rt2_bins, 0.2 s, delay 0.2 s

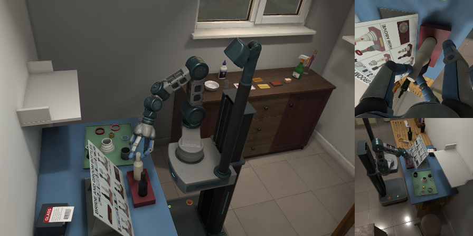R 340 13 197, 37 49 -79, -80 61 0, 17, tips 0 -18 157, 99 0 156, 0 19 157, -98 0 156. Base. Camera 542 1027 1211, -28 -75 -60, -95 29 8

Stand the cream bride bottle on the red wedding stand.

0 128 128 124 128 128 128 251 128 128 128 128 128 128 128 128 128 128 128 128 128 128 128
